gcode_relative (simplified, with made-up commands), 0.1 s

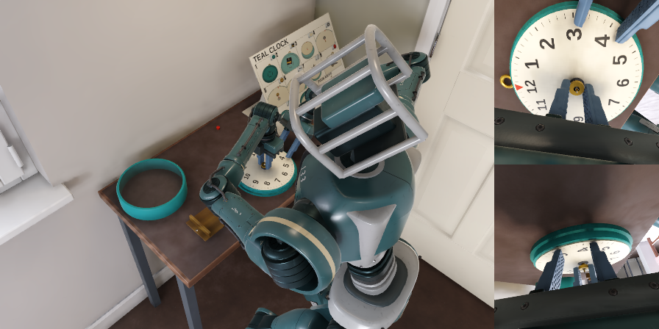R 357 -264 37, 13 61 -78, -98 21 0, 40. L 376 -177 42, 0 -1 -100, -100 10 0, 21. Base. Camera -155 643 1093, 40 -55 -74, -81 -58 -1

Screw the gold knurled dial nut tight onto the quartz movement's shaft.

T1 G91 G1 X0.0 Y0.0 Z0.0 A0.0 B0.0 C0.0 S39.8
T2 G91 G1 X0.5 Y-0.8 Z-1.0 A0.4 B0.3 C1.4 S15.0
